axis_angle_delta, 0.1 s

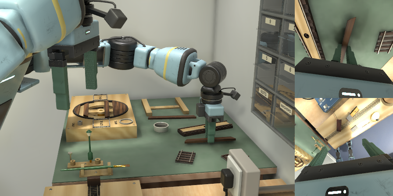R 422 -95 1119, 0 0 -100, 0 -100 0, 110. L 616 441 819, 0 0 -100, 37 -93 0, 16. Base. Camera 700 -684 1316, -24 92 -31, 97 25 0

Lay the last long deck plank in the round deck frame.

right position: 0.0 0.0 0.0
left position: -0.1 0.0 0.8; gripper: 1.1
base: 0.0 0.0 0.0
